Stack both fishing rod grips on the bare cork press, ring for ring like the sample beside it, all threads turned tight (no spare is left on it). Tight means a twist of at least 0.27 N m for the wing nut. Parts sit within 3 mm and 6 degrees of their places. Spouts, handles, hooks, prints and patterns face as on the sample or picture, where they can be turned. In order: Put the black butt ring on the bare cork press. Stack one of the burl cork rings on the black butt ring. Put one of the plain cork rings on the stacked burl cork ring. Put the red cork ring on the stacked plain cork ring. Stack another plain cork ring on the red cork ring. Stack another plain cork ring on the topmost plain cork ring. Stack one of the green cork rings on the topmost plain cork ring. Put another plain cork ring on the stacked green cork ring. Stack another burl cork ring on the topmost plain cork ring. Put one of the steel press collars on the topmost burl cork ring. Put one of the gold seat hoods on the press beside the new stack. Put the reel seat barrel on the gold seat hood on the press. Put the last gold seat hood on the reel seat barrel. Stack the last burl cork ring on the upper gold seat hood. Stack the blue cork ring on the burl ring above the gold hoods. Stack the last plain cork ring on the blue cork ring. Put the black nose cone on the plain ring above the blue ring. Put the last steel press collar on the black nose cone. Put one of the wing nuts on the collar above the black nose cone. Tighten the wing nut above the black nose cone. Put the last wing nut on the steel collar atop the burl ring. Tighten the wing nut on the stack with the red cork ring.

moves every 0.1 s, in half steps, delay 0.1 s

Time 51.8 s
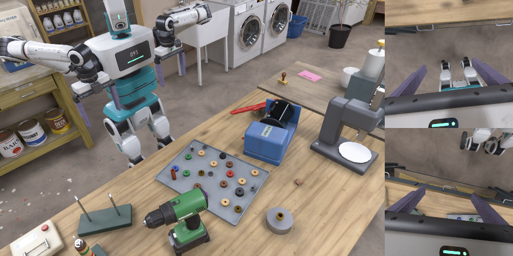C540 R395652454500600500569500572128e323583476 L461654526500600500431500428128e501599588

hold
B504500500
B515500500
B530500500
B544500500
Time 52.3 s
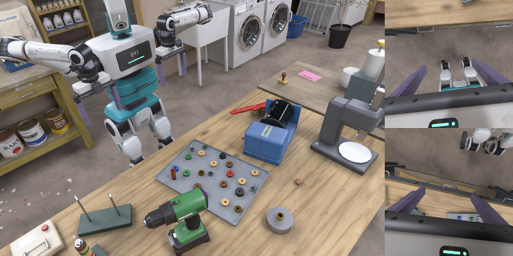C540 R399652450500600500569500572128e328584472 L465654522500600499431500428128e506599584

B553500500
B557500500
B557500500
B552500500
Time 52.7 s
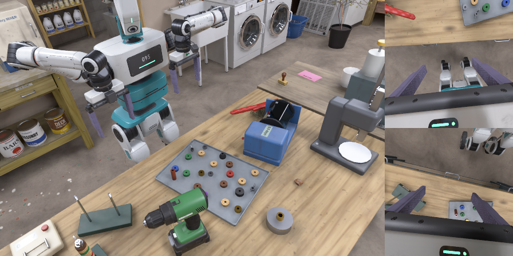C540 R418652433500600500569500572128e346584455 L483654504500600500431500428128e523599567

B543500500
B530500500
B516500500
hold
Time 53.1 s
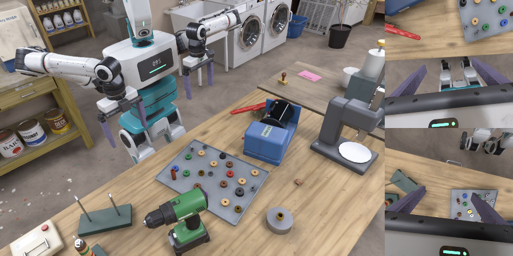C540 R428652422500600500569500572128e355583446 L494654494500600500431500428128e533599558

hold
hold
hold
hold
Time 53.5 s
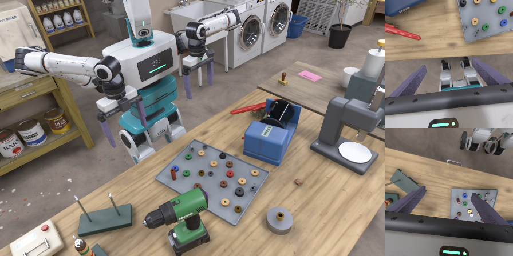C540 R428652423500600500569500572128e356583445 L494654494500600500431500428128e533599557

hold
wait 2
R499500498500502500500
R495500497500506500500
R489500493499512498500
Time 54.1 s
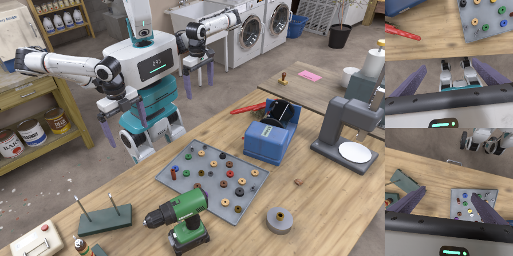C540 R428652422500600500570500571128e356584445 L494654494500600500431500428128e533599557

R486500490499518496500
R481500487499524496500
R475502483499530496500
R473504481499536496500
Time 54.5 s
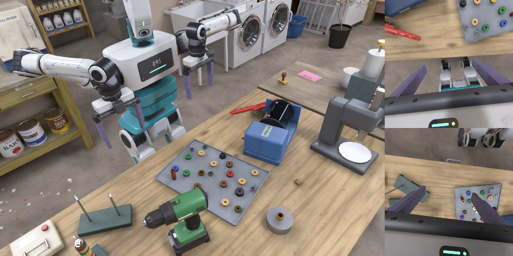C540 R425652420502600499578499562128e352585446 L494654494500600500431500428128e533599557

R470506480499540496500
R467508481500544494500
R467510481502550493500
R467514481504554492500e462532506
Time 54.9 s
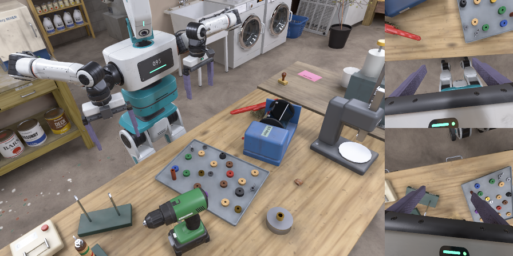C540 R417654416507600498595494531128e343590448 L494654494500600500431500428128e534599557

R467520483503556491500e461540504
R470524486505558490500e461544504
R475528489510560491500e467546502
R480532492511562490500e470550499
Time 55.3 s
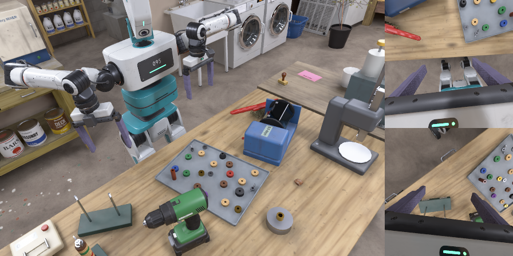C540 R411658412513599498598486487128e335600448 L494654494500600500431500428128e534599557

R489536493511562490500e473554496
R497538497513562489500e481554494
R507542502516562491500e486558490
R516542505518560492500e494560483
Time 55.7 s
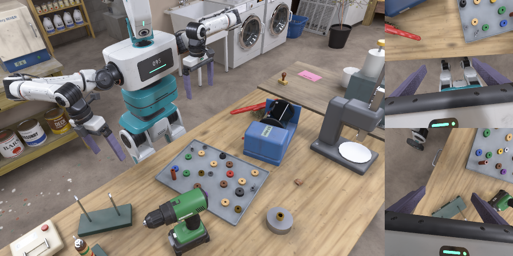C540 R409666411521598500579483442128e330613447 L494654494500600500431500428128e534599557

R527540506518558492500e503560478
R537538509519556494500e507558477
R544534513519554494500e514558472
R552530517518552496500e522550472
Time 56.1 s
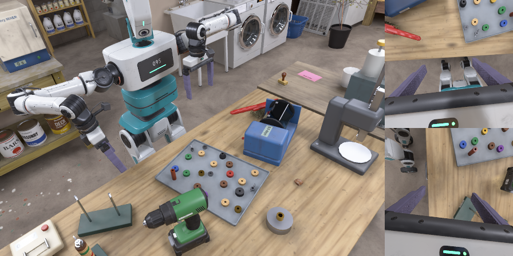C540 R416675413527596504546490412128e332626442 L494654494500600500431500428128e534599557

R557526519516550497500
R561522520516548499500e534538468
R563514520514546498500e541530466 Le500496500
R564510521510544499500e542518467 Le498500501
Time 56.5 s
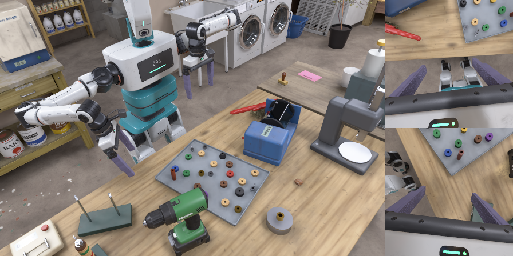C540 R429681417530595505510502400128e340634435 L494654494500600500431500428128e534598557

R564504521509542501500e548510466
R559500521507540502500e550502467
R557500519504538501500e548492472 Le500502500
R552496519500538500500e546488474
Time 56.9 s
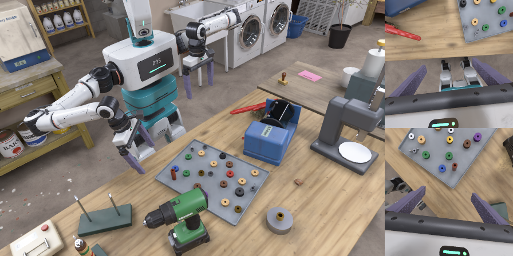C540 R442682422530596501478507403128e351635428 L494654494500600500431500428128e533598557

R547492516498536501500e546482479 Le500502500
R542490514498534501500e544476481
R537488509496534499500e541472485 Le500496500
R532490507493532498500e536470488
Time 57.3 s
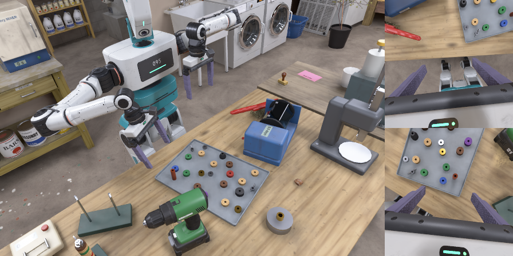C540 R452680425528596491453506412128e361630423 L494654494500600500431500428128e533598557

R528488503492530496500e533472491
R524486503492528496500e532468494
R519486500492526496500e526468496
R516488499492522496500e525468498
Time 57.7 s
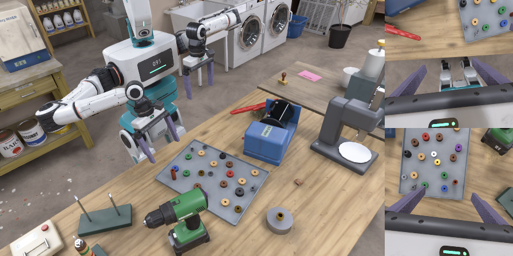C540 R458677426527594479434502425128e368623422 L494654494500600500431500428128e533598557

R514488498492520496500e523472499
R511488496492518496500e519476500
R507490496494514496500e513480502
R506492498495512497500e508486499
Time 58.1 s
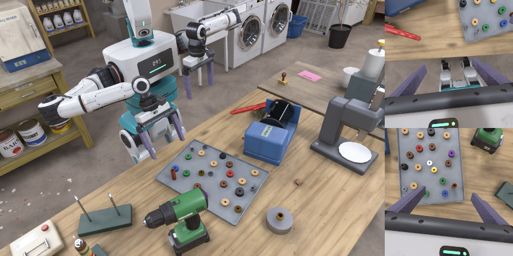C540 R461675426526592470423500436128e373617422 L494654494500600500431500428128e533598557

R504494499497508497500e509484503
R503496497497504499500
hold
R500500500500502500500
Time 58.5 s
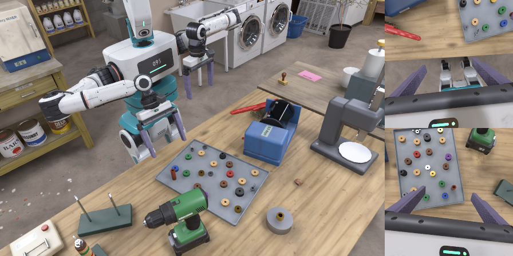C540 R462673425525591466420500440128e374615422 L494654494500600500431500428128e533598557

hold
hold
hold
R523496486499498498460 L521500512500492500500
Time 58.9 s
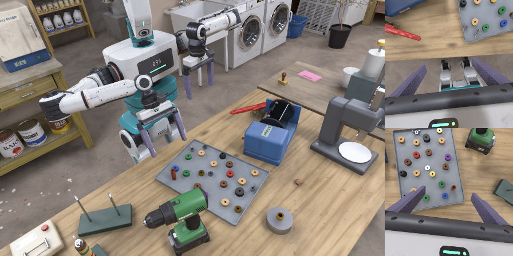C540 R462673425525591466420500440128e374615422 L494654494500600500431500428128e533598557

R548492474497496497460 L546500525500484500500
R573498466495496497460 L569500537500476500500
R585510458494496496500 L582502545500472500500
R590520454494494496500 L587502548500470500500
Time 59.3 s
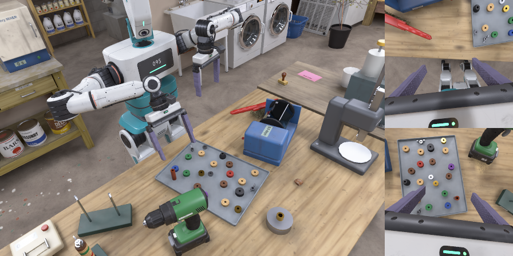C540 R476673418528589465421500438107e385615422 L507654502500600499444499417128e538601569

R590526452494494494460e565508500 L586500550502468499500
R588530453494496494460 L582500553502468499500
R588532455494496494473 L579498556500470500500
R588532455494494494500 L577500563502470499500
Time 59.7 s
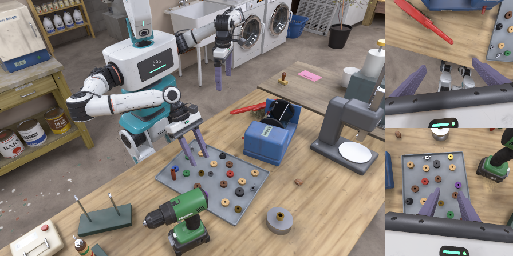C540 R496680408532587462424500435044e400618422 L525654514499600499465499406128e542606585

R590532454494494494500 L574500566501468497500e501514573
R588532455494494494500 L569500570499468498500e496514573
R586532455492496494500 L566498573500468500500e494518571
R586536455492496494500 L563500576502468499500
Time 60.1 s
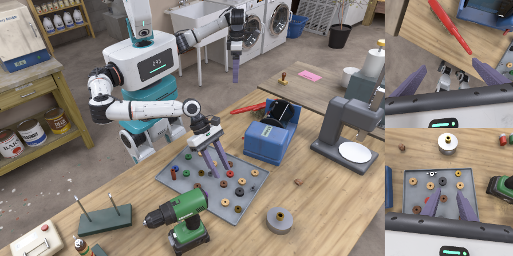C540 R515687399536584460426500433044e416624426 L541654530500600499490499401128e541610602

R579542460494496494500 L559500580502470499500
R548548474 L556500581502470499500
R517548488497498497500 L552500578500470500500
R503530495 L542500564499476498500
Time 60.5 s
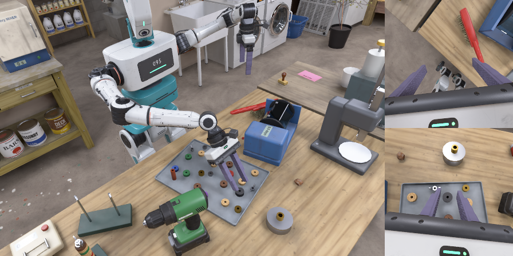C540 R527696393539583459428500431044e426630431 L552654546500600500510500401128e539614612

L530500547502484499500
R500500500 L517500526502490499500
hold
hold
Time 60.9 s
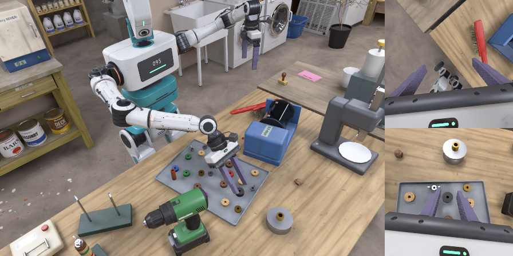C540 R527698393540582459428500431044e426632431 L557654555500600499522500402128e537618620

hold
hold
R500514500
R499526498
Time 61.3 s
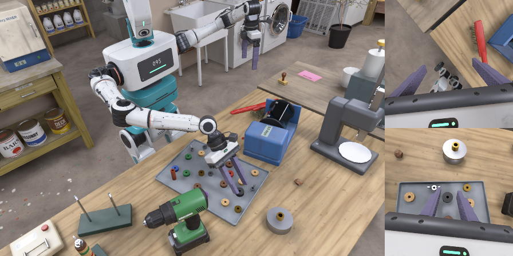C540 R527699393540582459428500431044e426633431 L557654554500600500522500402128e537618620

R499532498
R500530500
R501518502
hold
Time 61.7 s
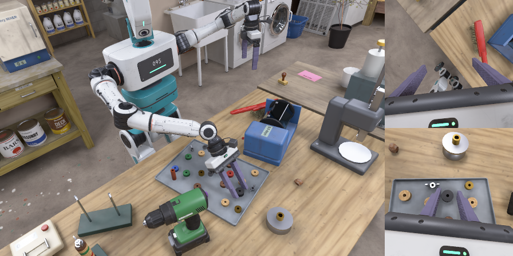C540 R527705393540582459428500431044e427636431 L557654554500600500522500402128e537618620

hold
R500500500500500500483
hold
hold
hold
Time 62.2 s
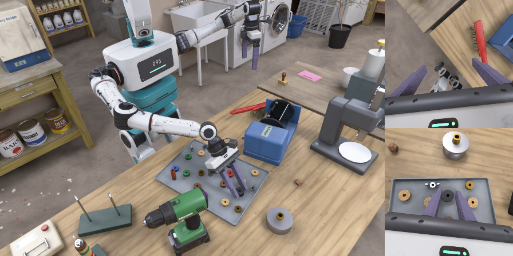C540 R527705393540582458428500431031e427636431 L557654554500600500522500402128e537618620

hold
hold
R498472501
R489444499500502500500
R459436490503506501500
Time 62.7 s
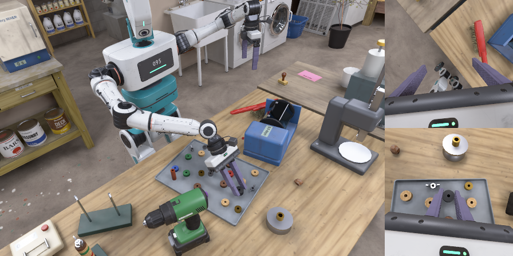C540 R526699393540582458427500431031e425632430 L557654554500600500522500402128e537618620

R424446480503510501500e438454470
R404456476503512501500e420460467
R396462477503514501500 L500498500
R395466475501516502500
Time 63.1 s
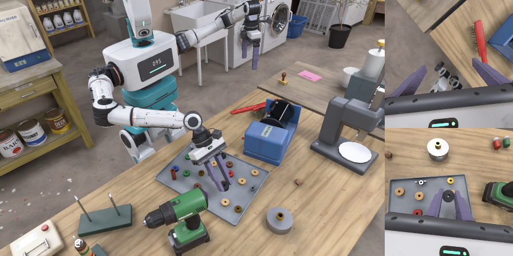C540 R510690388536582456423501437031e413626425 L557654554500600500522500402128e537618620

R395468473501516504500
R395468475503514503500
R395468475503514501500
R393468476501516502500
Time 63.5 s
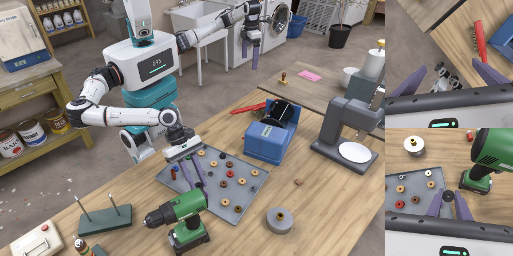C540 R487682383531583453416500446031e394622421 L557654554500600500522500402128e537618620

R395466475501516502500
R395468475501514502500e415492511
R395468475500514500500e421492515
R395466475500516500500
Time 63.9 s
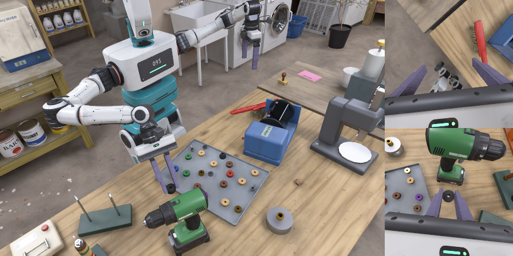C540 R461674376525583450410500457031e370620422 L557654554500600500522500402128e537618620

R395466475501516502500
R396468477499514503500
R395470475498514501500
R395476475498516501500
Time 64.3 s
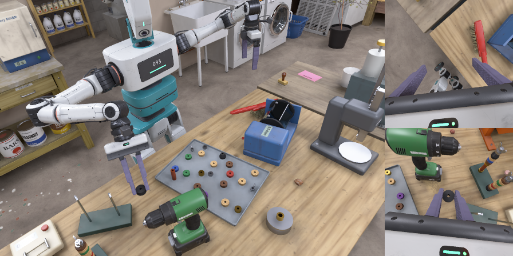C540 R438666370519582447406500467031e354623427 L557654554500600500522500402128e537618619

R398484476500516500500
R414496480498512501500
R434506484498510501500
R463506491
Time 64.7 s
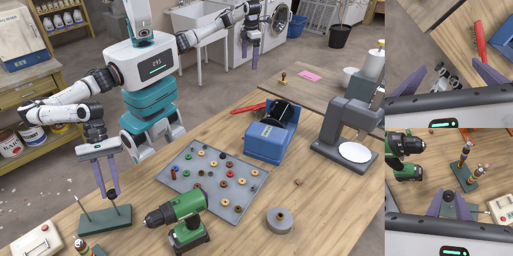C540 R418665366514582444403500476031e342628433 L557654554500600500522500402128e537618619

hold
hold
hold
R500504513
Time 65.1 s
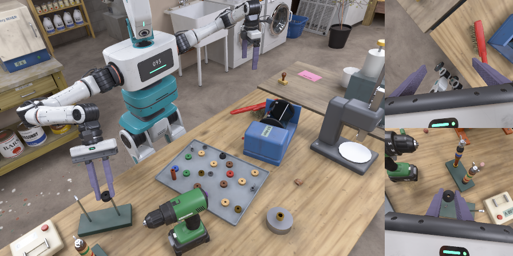C540 R417665365513582444403500477031e342628433 L557654554500600500522500402128e537618619

R497506524
R495506529
R496508527
R497510516
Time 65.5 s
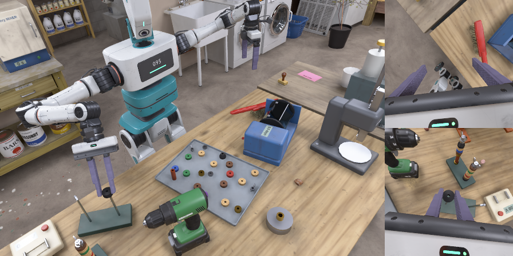C540 R416667371513582444403500477030e339630435 L557654554500600500522500402128e537618619

R499510504
R500510500
R499512498
hold
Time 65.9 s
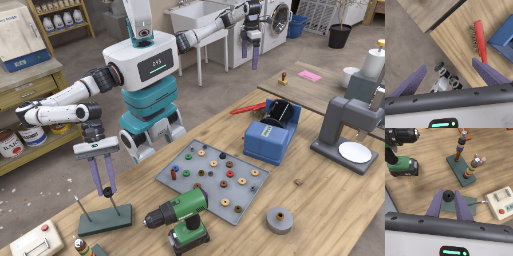C540 R416669371513582444403500477030e339630435 L557654554500600500522500402128e537618619

hold
hold
R501524502
R500550500
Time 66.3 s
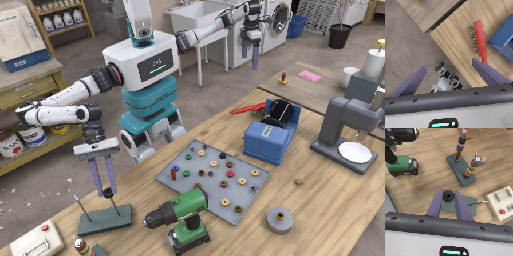C540 R416671372513582444403500477030e338631436 L557654554500600500522500402128e537618619

R499570498
R502582499
R502588499
R500584500
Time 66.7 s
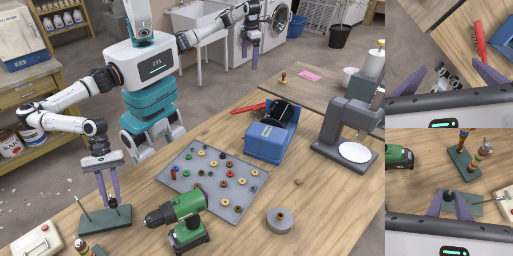C540 R416689371513582444403500477030e337633436 L557654554500600500522500402128e537618619

R500570500
R500554500500500500514
R500530500
hold
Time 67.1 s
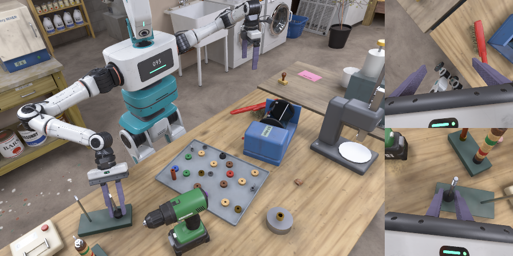C540 R416701371513582444403500477030e338633436 L557654554500600500522500402128e537618619

hold
hold
hold
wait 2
R499472504
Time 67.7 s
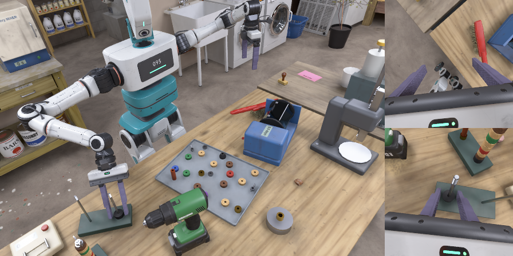C540 R416701371513582444403500477044e338633436 L557654554500600500522500402128e537618619

R500442506
R499418509
R497404511
R500396513
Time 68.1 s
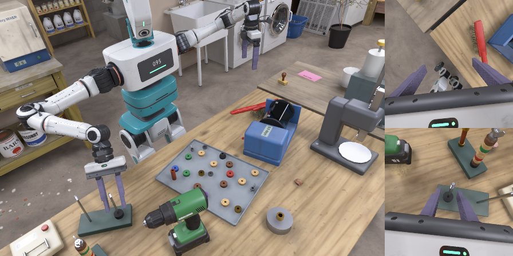C540 R416687373513582444403500477044e336633437 L557654554500600500522500402128e537618619

R506398513503498501500
R533418519503492503500e527474481
R561444525505488503500e545464471
R583484530506484504500e554464466
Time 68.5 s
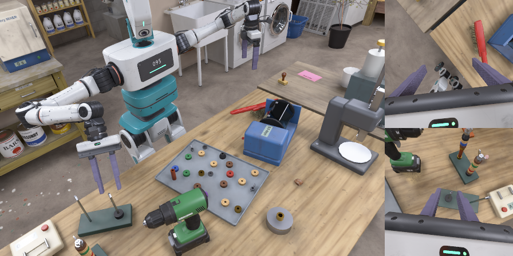C540 R419668376515583446404500474044e339630435 L557654554500600500521500402128e537618620

R593518533506480506496
R597536534508478506500
R597542534508478504500
R595542534507478502500
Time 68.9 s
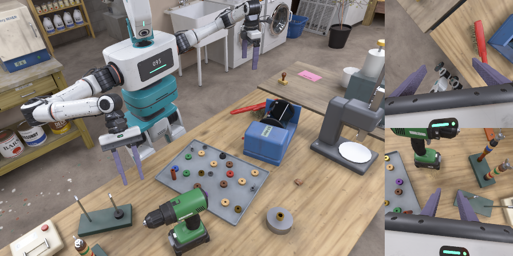C540 R438669384518586452408497460044e353623428 L557654554500600500522500402128e537618620

R595542534506476500500
R595542534506476500500
R595542534505478503500e572492483
R597540534504478501500e580492487
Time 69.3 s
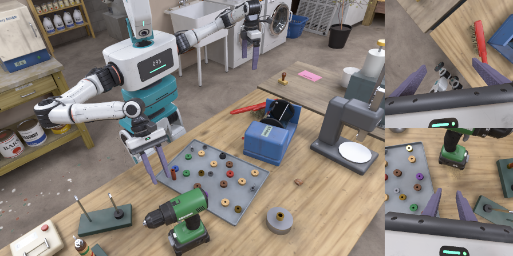C540 R462680392524589461418498443040e373621422 L557654554500600500522500402128e537618620

R595540534504478501500
R591546534504478501500
R583550530504480499500
R554552518503486497500
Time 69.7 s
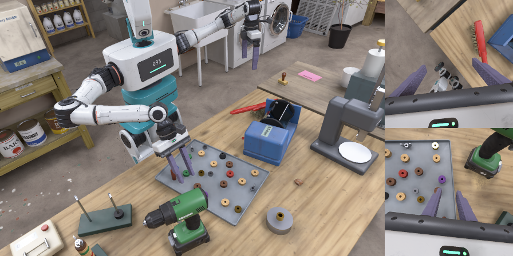C540 R483690400529591469428499430040e390623420 L557654554500600500522500402128e537618620

R521550506
R503532501
hold
R500500500
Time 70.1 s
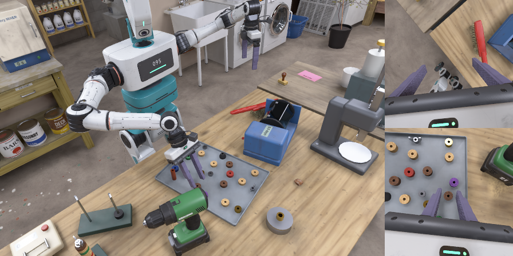C540 R487699402531591471431500427040e392626420 L557654554500600500521500402128e537618620

R499500498
R499502498
R499514498
R499526498
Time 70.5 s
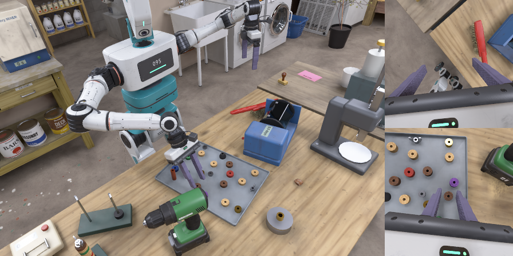C540 R487699402531591471431500427040e392627420 L557654554500600500522500402128e537618620

R497532499
R500528500
R500518500
hold
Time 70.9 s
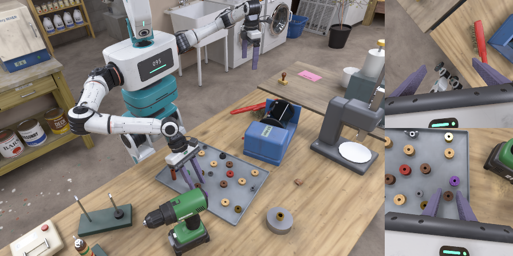C540 R487705402531591471431500427040e393629420 L557654554500600500522500402128e537618620

hold
R500500500500500500483
hold
hold
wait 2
